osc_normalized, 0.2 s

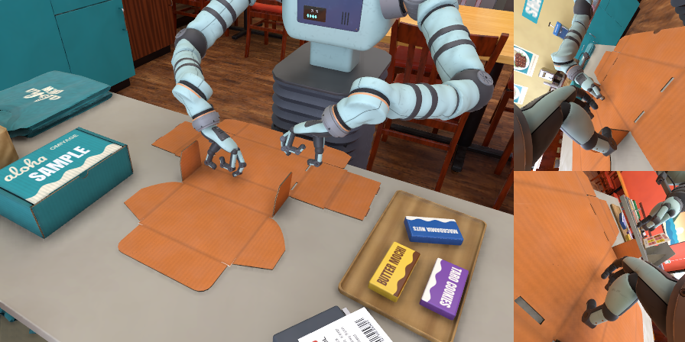R 583 -50 812, 27 0 -96, -1 100 0, 29, tips 13 12 91, 13 70 93, 5 36 62. L 552 124 891, 22 -12 -97, 2 99 -12, 25, tips 14 -13 91, 13 -65 92, 5 -37 62. Base. Camera 1192 371 1373, -70 -38 -60, -48 87 1

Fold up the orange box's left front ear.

[-0.299, 0.003, 0.018, -0.011, 0.108, -0.002, 0.35, 0.000, 0.000, 0.000, 0.000, -0.008, 0.001, 0.000, 0.000, 0.000, -0.287, 0.093, -0.026, 0.016, 0.115, -0.008, 0.36, 0.000, 0.000, 0.000, 0.000, 0.000, 0.000, 0.000, 0.000, 0.000, 0.000, 0.000, 0.000]
